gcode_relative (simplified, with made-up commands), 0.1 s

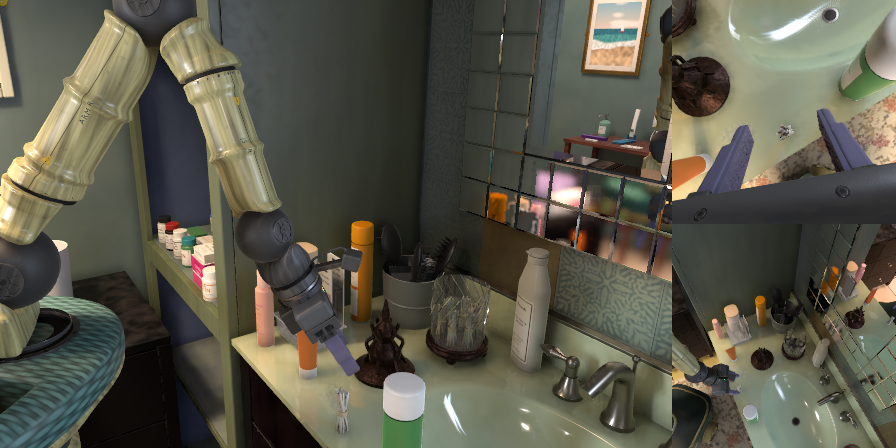R 191 -426 968, 22 -44 -87, -90 -43 -1, 62. Camera -518 -579 1410, 92 22 -32, 23 -97 0

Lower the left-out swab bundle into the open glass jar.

G91 G1 X0.8 Y-1.7 Z-7.5 A0.5 B-0.1 C-0.1 S58.8
